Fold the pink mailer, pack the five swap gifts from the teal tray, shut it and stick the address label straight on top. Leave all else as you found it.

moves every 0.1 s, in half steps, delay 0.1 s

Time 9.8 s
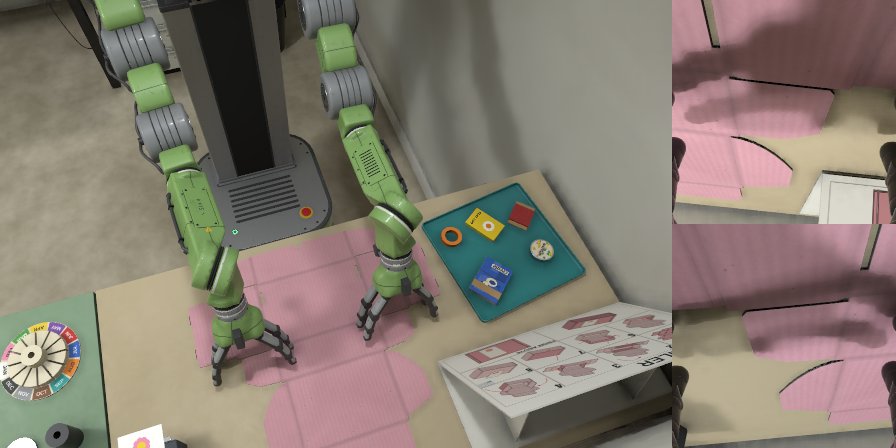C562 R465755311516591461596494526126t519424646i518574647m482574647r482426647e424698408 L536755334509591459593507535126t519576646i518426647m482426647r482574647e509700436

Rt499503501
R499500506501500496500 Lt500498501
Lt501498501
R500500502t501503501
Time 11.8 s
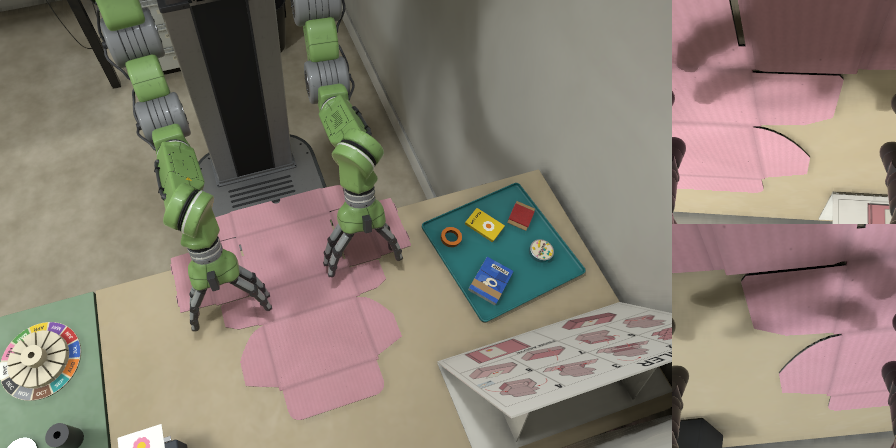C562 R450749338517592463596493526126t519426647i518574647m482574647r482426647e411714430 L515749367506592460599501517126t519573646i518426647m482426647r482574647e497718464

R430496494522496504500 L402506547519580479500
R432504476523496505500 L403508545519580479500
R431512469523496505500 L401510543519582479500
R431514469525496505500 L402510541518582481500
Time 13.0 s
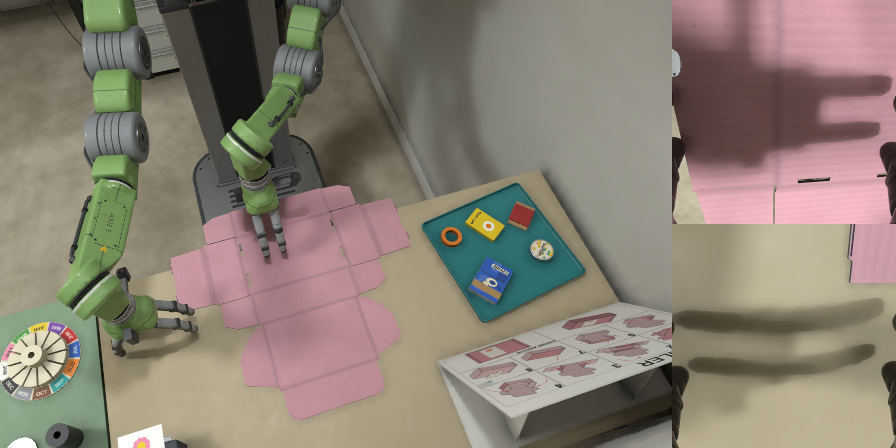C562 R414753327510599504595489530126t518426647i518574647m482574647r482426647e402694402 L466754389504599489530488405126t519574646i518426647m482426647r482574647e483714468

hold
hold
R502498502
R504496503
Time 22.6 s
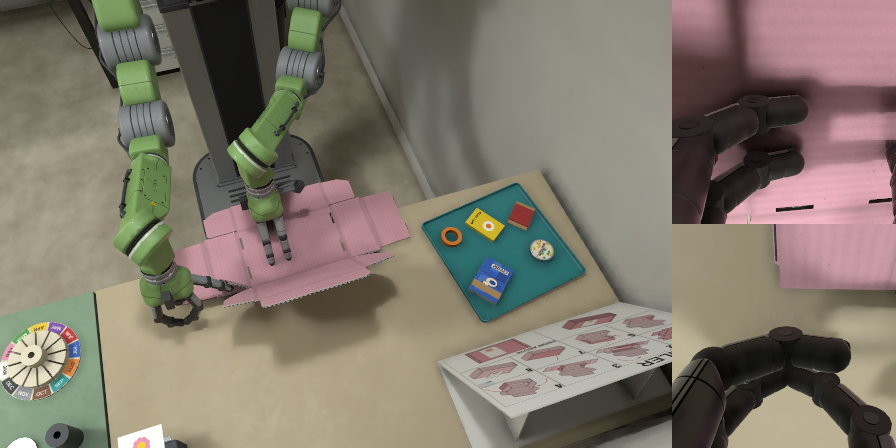C562 R427751340503598482595503531064t518522612i518603629m482507644r482496644e408709424 L468761388504599486531485406056t519577645i518505635m482505635r482578645e484717469

R550492553
R562506537i500502498
R567518522i500505495
R567528504i500505495
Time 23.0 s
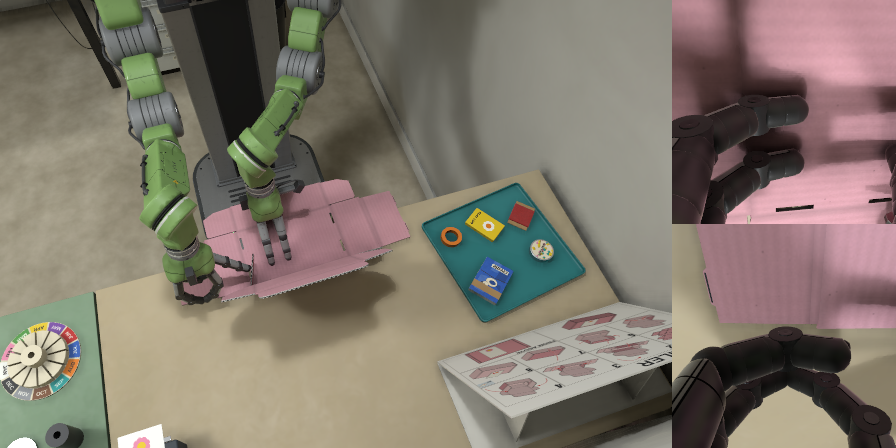C562 R439751348502598482595503532063t518522611i518601631m482507644r482496644e412711428 L468761388504599486531485406056t519577645i518505635m482505635r482578645e484717469

R557532489500500500500
R535522491t500500501i500505495 Lt499502500i500500502m500500502r500503499
R509504498 Lt498498502r500504498
R474482509t500500501 Lt497495503i500502502m500500503r500505497
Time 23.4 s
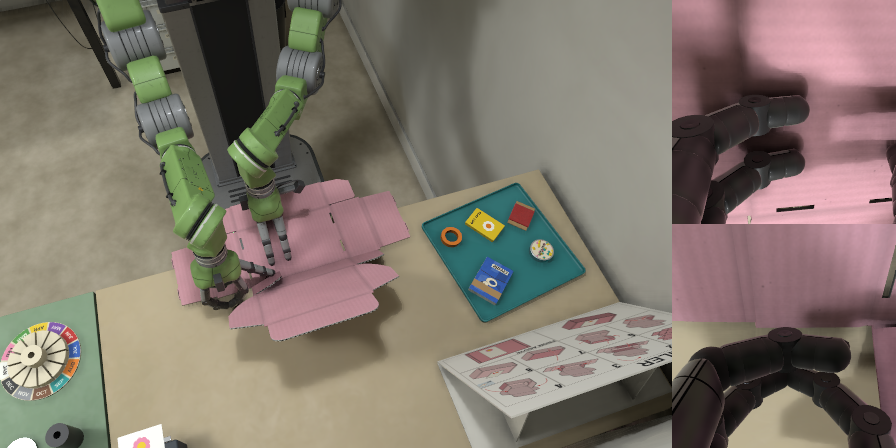C562 R447756347502598483595504532065t518522612i518604628m482507644r482496644e416711426 L467761388504599486531486406055t519578644i518507634m482507634r482579645e484717469

R446468513i500504495 L501514504t497495503
R431470500 L502504502t498496502i500497504m500495505r500501499
R424480480t500500499 L502492502t499499500i500493505m500492506r500498501
R427494458i500503497 L502472502
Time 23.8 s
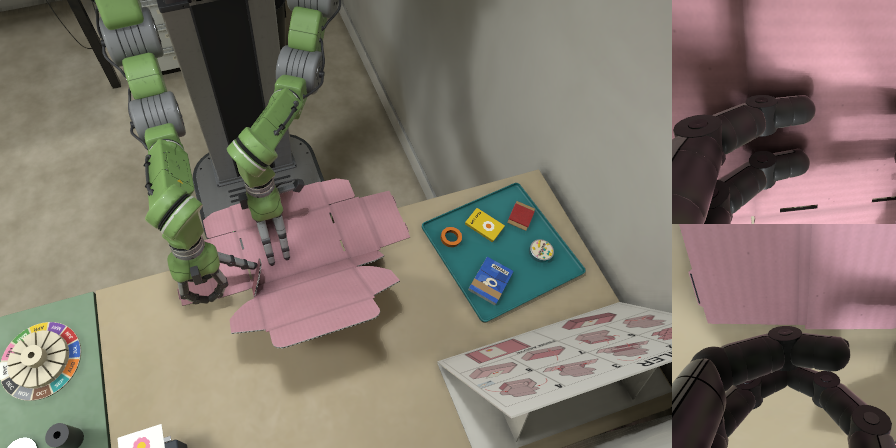C562 R434750346503598482595503532067t518522613i518605627m482507644r482496644e410711428 L467760389504599487531487406053t516576646i518507637m482507637r482582643e484717469

R437504448i500502498 L502458502t503503497i500498499m500498499
R464504466 L500468502t502503498i500501498m500502497r500498501
R488500491i500499501 L499486504t502502499i500502498r500499501
hold
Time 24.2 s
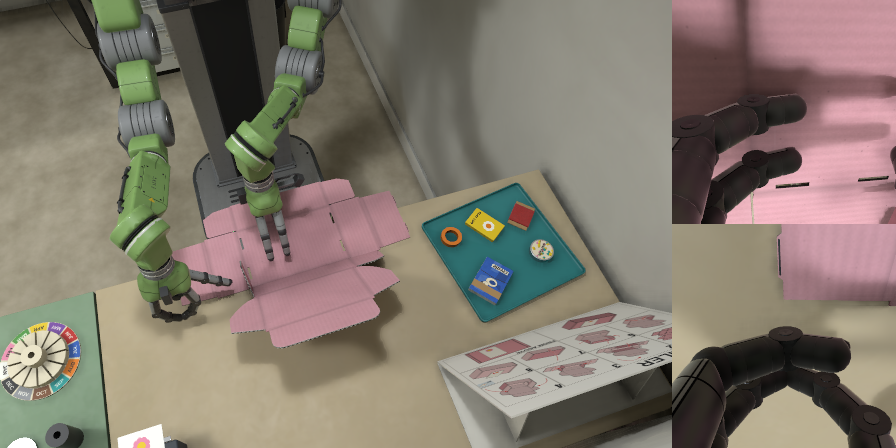C562 R425751338503598483595503532067t518522612i518605627m482507644r482496644e407709422 L467754389504599488531488406058t518579644i518505636m482505636r482580644e484715468

Lt500501500
R502500502
hold
R489500524504506501500i500501499 L511500498502484502500t500483503i500452512m500452512r500480502
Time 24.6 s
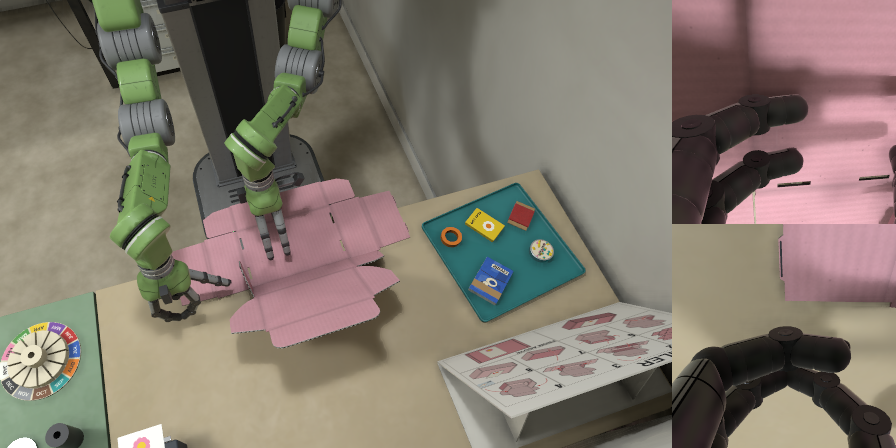C562 R425751339502598483595503532066t518522612i518604628m482507644r482496644e407709423 L467754389504599488531488406059t518580644i518505636m482505636r482580644e484715468

R470500567512514500500 L532496492501456504500t500481503i500441511m500441511
R457502599518520500500 L547494489503438505500t500484502i500446507m500447507r500483501
R452502611520524500500e479506563 L550494488503430505500t500491500i500469499m500469499e507498485
R461504610518526500500 L550494488503430505500m500487498r500498500
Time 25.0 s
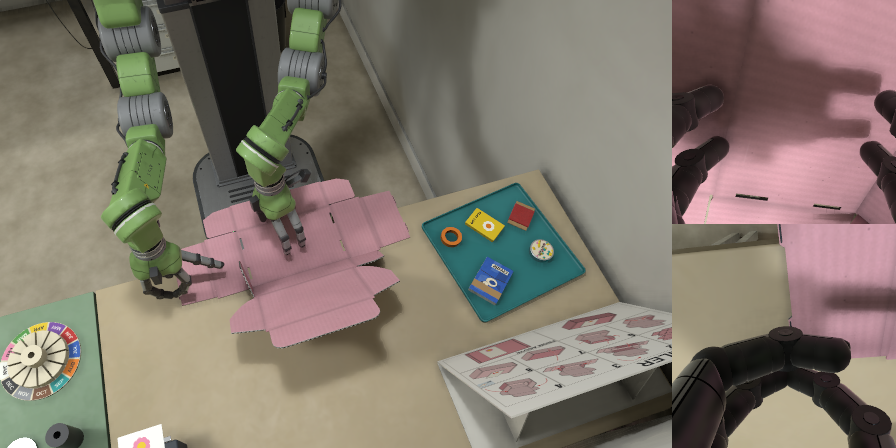C562 R418752354501600491598501521066t518522612i518604628m482507644r482496644e405712430 L475754387504600492561491421095t518562647i518451648m482451648r482559647e485714465

R480506614514528501500 L550494486503430505500
R498508618510530500500 L552496486503430505500
R512506619506532501500 L552496486501430504500
R520508621504532501500 L550494488501430504500
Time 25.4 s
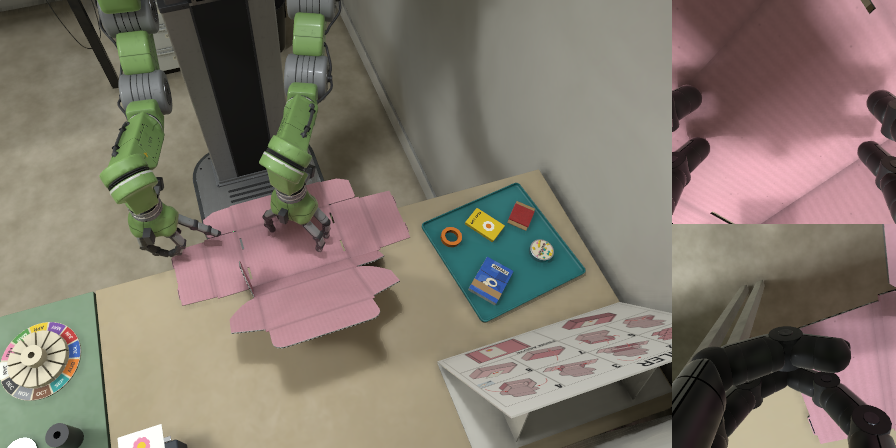C562 R414753378501600498600499500066t518522612i518604628m482507644r482496644e401714448 L485753384504600496593495463099t518558647i518442647m482442647r482559647e488713461

R522510619504532501500 L550494488503430505500
R522510619504534501500 L552494486503432505500
R522508619502534500500 L550494486503432505500
R529518608502530498500 L539504490501446504500
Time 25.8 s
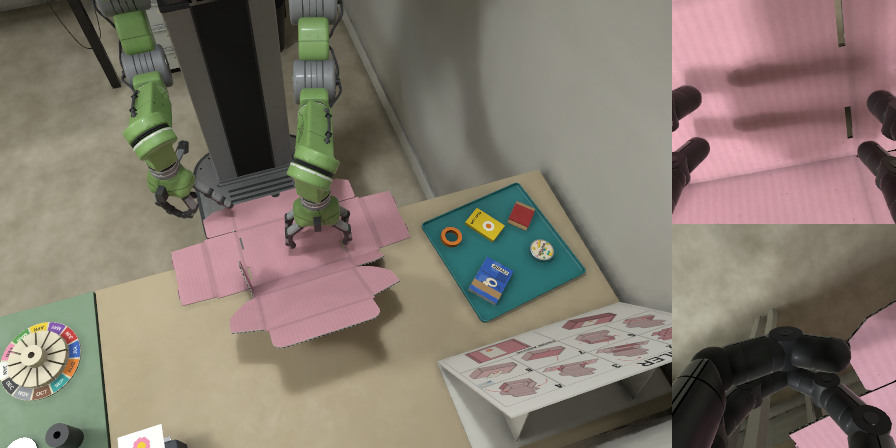C562 R419755406500600499596500473066t518522612i518604628m482507644r482496644e395718475 L498752380500600500598499521099t518558647i518442647m482442647r482559647e494711454

R537536585502524498500 L519522498500474502500
R544552562502520498500 L504534501
R548564543502516498500 L498538500
R560558527502510498500 L498530502
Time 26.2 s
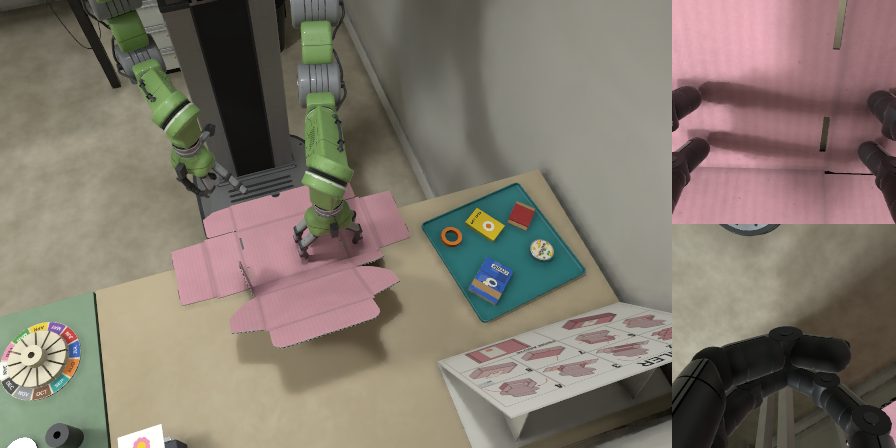C562 R428765420500600499591500458066t518522612i518604628m482507644r482496644e387724483 L500757379500600500595500532099t518558647i518442647m482442647r482559646e495714454

R575538514502506498500
R585520501 Lr500498501
R591510494500502498500 Lm500499500r500497501
R573504495
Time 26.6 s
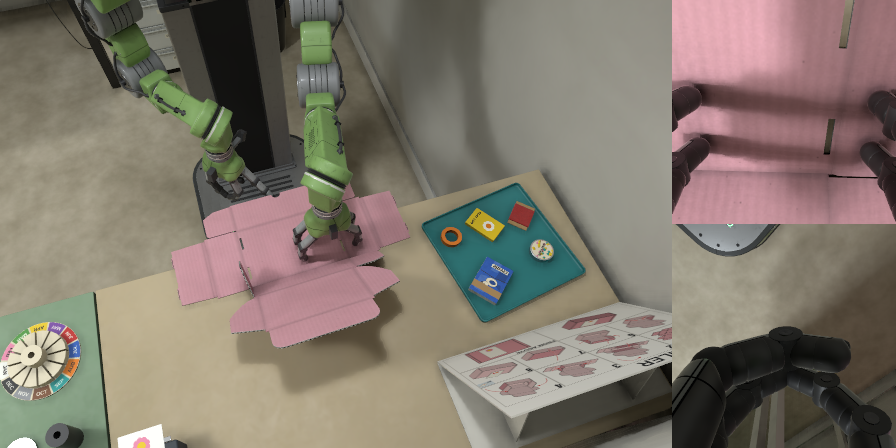C562 R443770422499600500590501456066t518522612i518604628m482507644r482496644e389726476 L500757379500600499595501532100t518558647i518442646m482442646r482560646e495714454

R537500498
R510498500 Lr500496501
hold
R500498498
